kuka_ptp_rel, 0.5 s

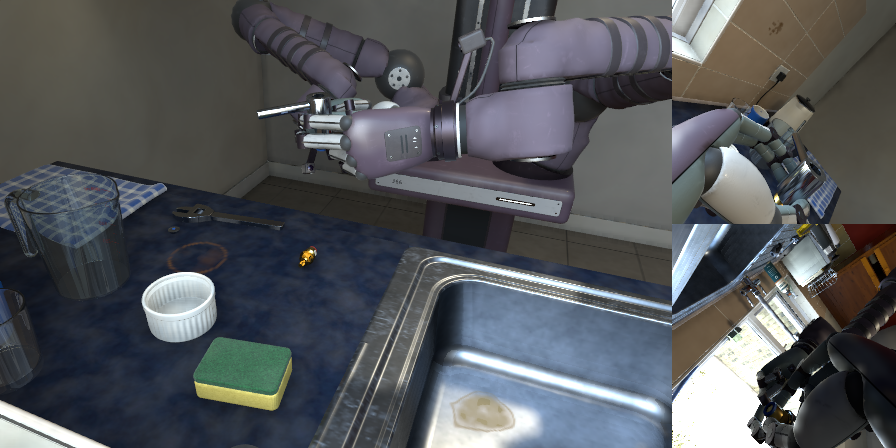R joints 75 51 86 140 -33 -34 -142, 624 -152 208, 97 0 24, 0 100 0, 3, tips 16 28 139, 14 55 140, 7 38 65, -10 37 57, -23 35 52. L joints 18 58 63 75 6 38 9, 636 -148 237, -49 -84 -22, -87 50 2, 25, tips 18 -22 140, 24 -61 141, 7 -61 140, -9 -37 58, -23 -35 52. Torso joints 500. Camera 1180 80 433, -81 -31 -50, -37 93 1

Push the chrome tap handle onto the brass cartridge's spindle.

R: GRIP(0.0)
L: PTP_REL {A1 -0.73, A2 -1.13, A3 0.00, A4 -0.88, A5 0.13, A6 0.77, A7 1.29}
L: GRIP(9.8)
